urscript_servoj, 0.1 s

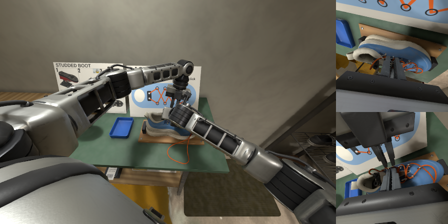R joints 56 -7 -80 83 19 -70 71, 462 198 130, 58 39 -71, 37 -91 -20, 3. L joints 74 27 -78 60 84 -107 57, 496 218 126, -36 5 -93, 37 -91 -19, 11. Torso joints 455. Base. Head 28 45. Camera 112 39 531, 63 34 -70, 48 -88 0
servoj([0.9821, -0.1210, -1.3953, 1.4474, 0.3388, -1.2198, 1.2313]) # right
rq_move(247) # right
servoj([1.2987, 0.4717, -1.3559, 1.0400, 1.4667, -1.8640, 0.9882]) # left
rq_move(229) # left
set_torso([0.455])
set_base([0.000, 0.000, 0.0000])
set_head([0.4974, 0.7796])

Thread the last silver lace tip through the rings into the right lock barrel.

servoj([0.9589, -0.0988, -1.4234, 1.5223, 0.2243, -1.2360, 1.3011]) # right
rq_move(254) # right
servoj([1.2980, 0.4975, -1.3575, 1.1154, 1.4874, -1.8706, 1.0395]) # left
